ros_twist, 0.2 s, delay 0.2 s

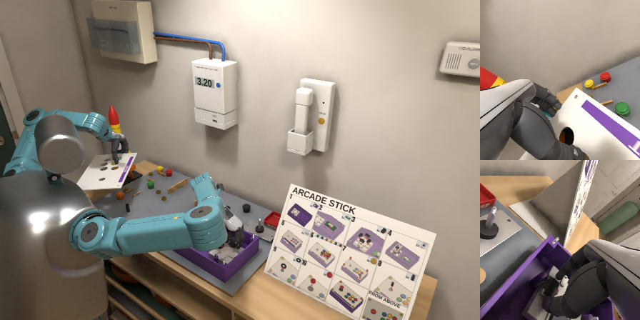R 466 -415 59, 0 0 -100, -2 -100 0, 20, tips 15 23 125, 15 71 125, 7 43 73. L 502 210 184, 3 2 -100, -88 -47 -4, 65, tips 16 -7 124, 21 -88 125, 4 -86 125. Base. Camera -236 -981 842, 71 53 -46, 60 -80 -1

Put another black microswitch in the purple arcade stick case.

right_twist: {linear: {x: 0.049, y: 0.068, z: 0.086}, angular: {x: 0.02, y: 0.04, z: 0.40}}
right_gripper: {position: 0.019}
right_thumb: {thumb_x: 0.000, thumb_y: 0.000, thumb_z: 0.000}
right_index: {index_x: 0.000, index_y: 0.000, index_z: 0.000}
right_middle: {middle_x: 0.000, middle_y: 0.000, middle_z: 0.000}
left_twist: {linear: {x: 0.000, y: 0.000, z: 0.000}, angular: {x: 0.00, y: 0.00, z: 0.00}}
left_gripper: {position: 0.050}
left_thumb: {thumb_x: 0.000, thumb_y: 0.000, thumb_z: 0.000}
left_index: {index_x: 0.000, index_y: 0.000, index_z: 0.000}
left_middle: {middle_x: 0.000, middle_y: 0.000, middle_z: 0.000}
cmd_vel: {linear: {x: 0.000, y: 0.000}, angular: {z: 0.00}}
